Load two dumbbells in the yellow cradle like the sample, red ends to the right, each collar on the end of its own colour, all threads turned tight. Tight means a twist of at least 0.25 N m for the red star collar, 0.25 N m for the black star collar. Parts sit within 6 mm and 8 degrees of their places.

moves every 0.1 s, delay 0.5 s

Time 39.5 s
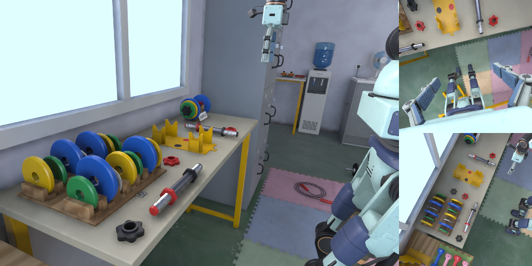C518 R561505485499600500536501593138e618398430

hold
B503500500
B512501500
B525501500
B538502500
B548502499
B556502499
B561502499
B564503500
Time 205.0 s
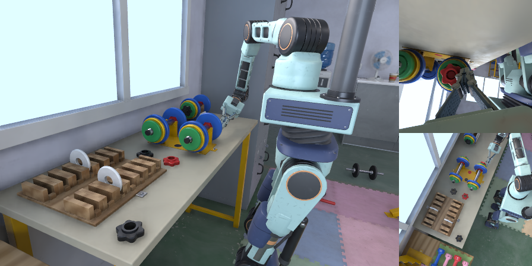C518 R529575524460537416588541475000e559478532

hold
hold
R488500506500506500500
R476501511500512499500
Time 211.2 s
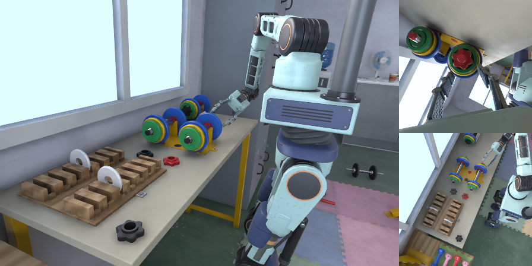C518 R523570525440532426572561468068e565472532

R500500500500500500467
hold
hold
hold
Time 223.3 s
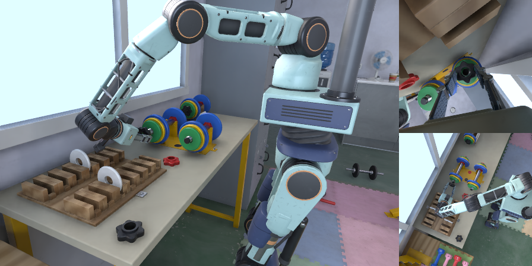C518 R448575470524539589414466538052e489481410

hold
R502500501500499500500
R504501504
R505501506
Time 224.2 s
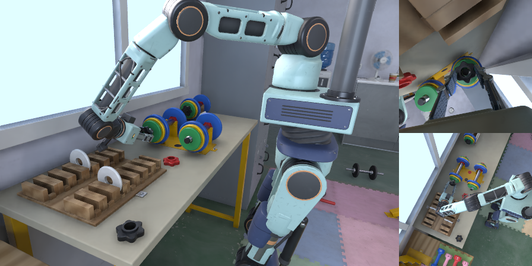C518 R450575472524539589414466538052e489480410

R503500504506500513500
R503500504507500515500
R503500504508500515500
R502500503507500514500
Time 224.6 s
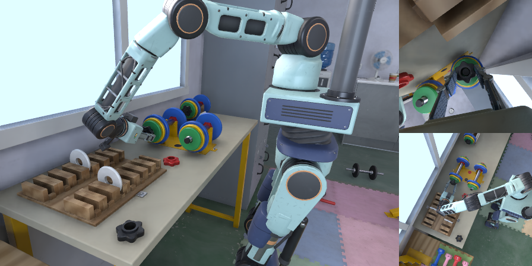C518 R450575473523539589414465538052e489479409

R501500501505500509500
R500500499
R499500498
R499500497
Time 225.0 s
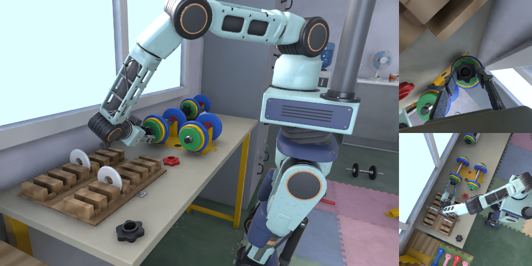C518 R451575473516535592423446534052e492480403

hold
hold
hold
hold
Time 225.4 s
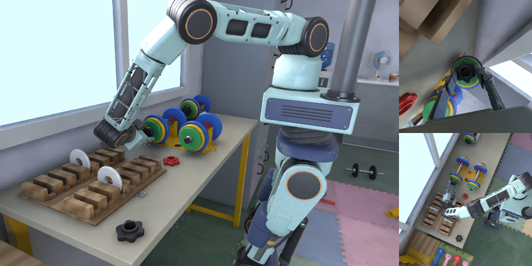C518 R451575473512532594430436531052e493482401

hold
R499500498
R500500499500500500515
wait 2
R501500500
R501499500
R506492498
R511486495
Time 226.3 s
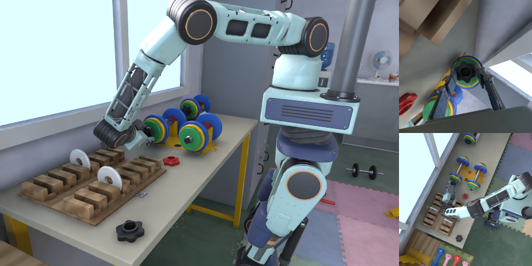C518 R451575473512532594430436531056e493482401

R514482494502503496500
R515482494503507492488
R513490496503509490500
R511497498503509489500
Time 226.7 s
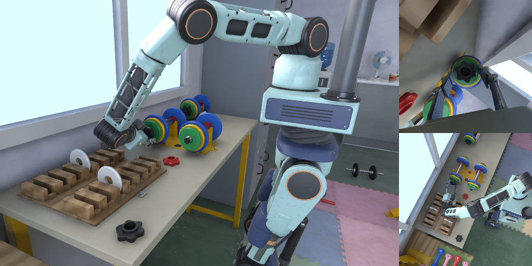C518 R451575473512532594430436531068e493480400

R507501500502506493500
hold
R500500500500501500500
R500500500500501500460
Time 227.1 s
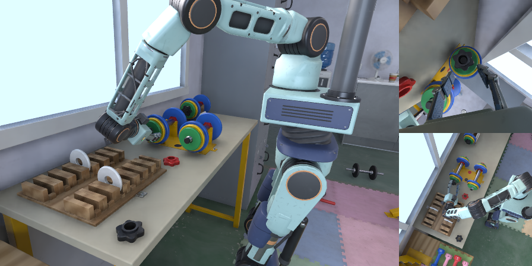C518 R457568470520528594427441534062e494477400

R500500500500500500460
R500500500500500500460
R500500500500500500460
R500500500500500500467
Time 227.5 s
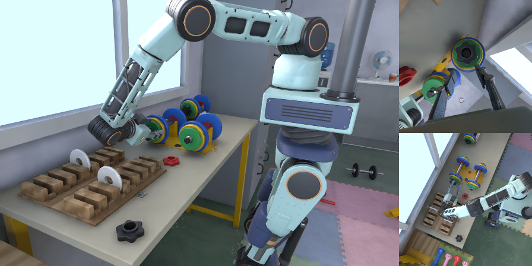C518 R460567470529524593425446538056e492481403

hold
hold
hold
R500502500
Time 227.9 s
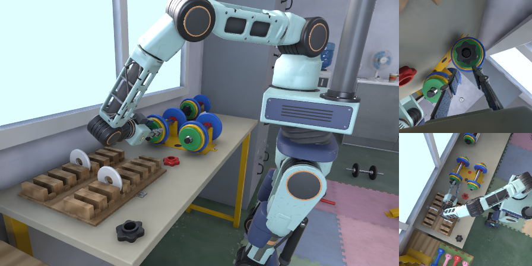C518 R460567470529525592425446538026e492481403

R500508500498501501500
R501516499495503502500
R500522499491503501500
R499524500488501499500
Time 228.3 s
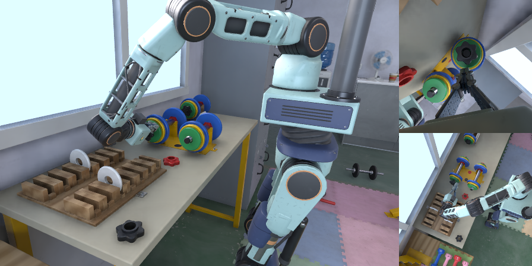C518 R460567470529525592425446538000e492481403

R495525502485498497500
R488525505484494496500
R481521509486490494500
R476515513489487493500
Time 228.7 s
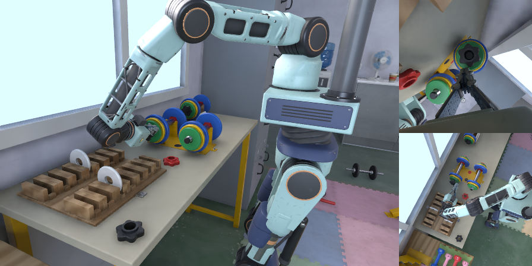C518 R460572470531529590427447543000e491482405

R472504514494485492500
R471493513499485492500
R476483511505488494500
R483475508509491495500
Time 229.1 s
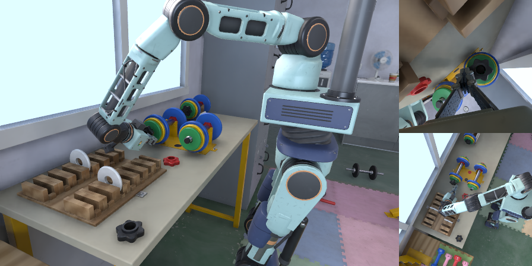C518 R456583471529546584422460548000e488480412

R493469504512496496500
R503468500514500496500
R512471496513505496500
R519475494510509497500
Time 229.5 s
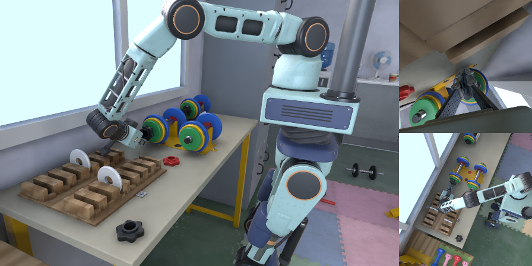C518 R445583476517549585410473533000e487480414

R525485491506512498500
R530497490502513500500
R529509489498513502500
R524516489494512504500
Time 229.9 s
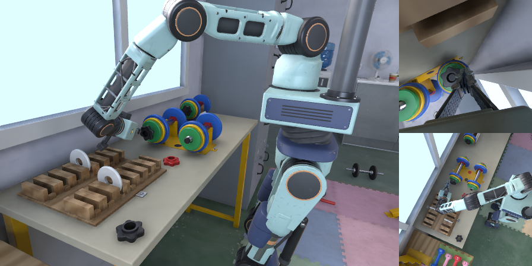C518 R443571478516533593407475525000e489482410

R516525492491509505500
R507531497489505505500
R497533502488499506500
R489529505488494506500
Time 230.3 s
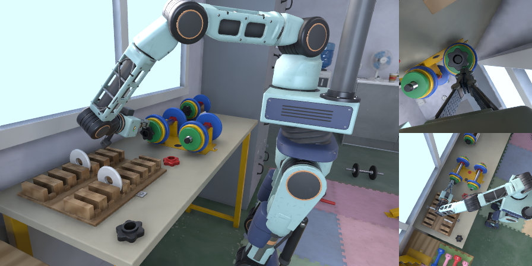C518 R454566474533527591412474539000e489482410

R482520509491491505500
R475513512494488503500
R470502514499486501500
R471491513503486500500
